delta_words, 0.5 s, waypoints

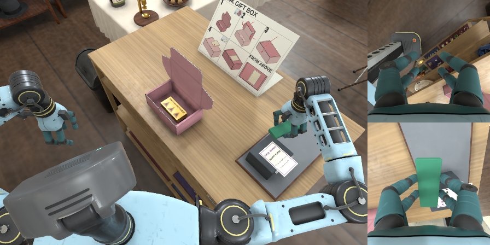R 360 730 435, 1 100 1, 42 0 -91, 36, tips 19 -26 131, 19 26 131, -19 26 131, -19 -26 131. L -382 651 368, 0 100 0, 1 0 100, 40, tips 19 28 131, 19 -28 131, -19 -28 131, -19 28 131. Base. Camera 1715, -1 85 53, 100 1 0

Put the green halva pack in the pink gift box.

R left 213 up 7 near 33 cw 10 tipleft 1 close 15t500516495i500476491m500476492r500523492 L right 0 tipaway 0 close 1i500500500m500500500r500500500 B500500500
